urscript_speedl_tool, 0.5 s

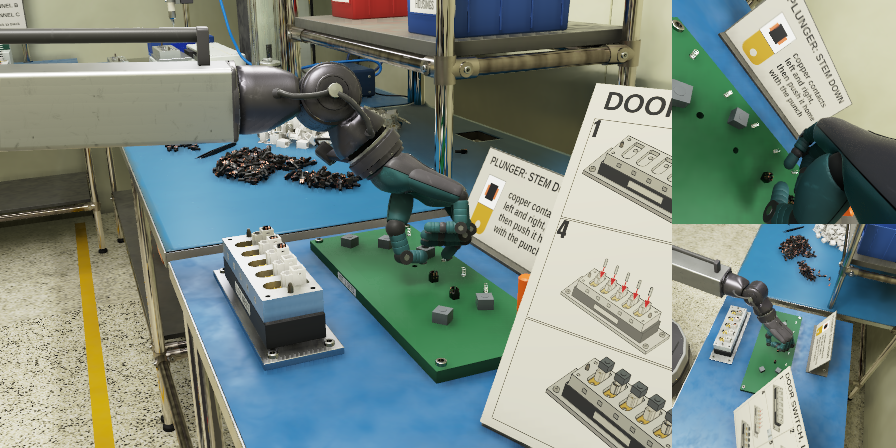R 104 333 778, 8 94 -33, 96 1 27, 4, tips 18 32 104, 19 64 105, 6 36 86, -8 31 79, -18 32 70. Base. Camera 368, -1 34 94, 100 4 0

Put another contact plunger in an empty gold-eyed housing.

speedl(in_tool([0.007, 0.000, 0.017, 0.01, 0.00, 0.04]), a=5)
rq_move(245)
set_thumb([0.000, 0.000, 0.000])
set_index([0.000, 0.000, 0.000])
set_middle([0.000, 0.000, 0.000])
set_ring([0.000, 0.000, 0.000])
set_little([0.000, 0.000, 0.000])
set_base([0.000, 0.000, 0.000])
